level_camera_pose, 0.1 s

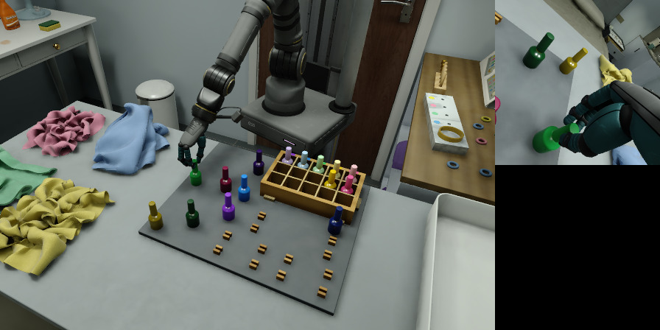R -131 573 706, 0 100 0, -71 0 -71, 9, tips 13 27 105, 20 48 106, 5 49 106. Base. Camera 1439, 1 64 77, 100 -1 0
R467643426500600500429500429009t500500500i500500500m500500500 B500500500

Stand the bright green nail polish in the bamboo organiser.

R467640426500600500429500430000t501512496i499496499m500494497
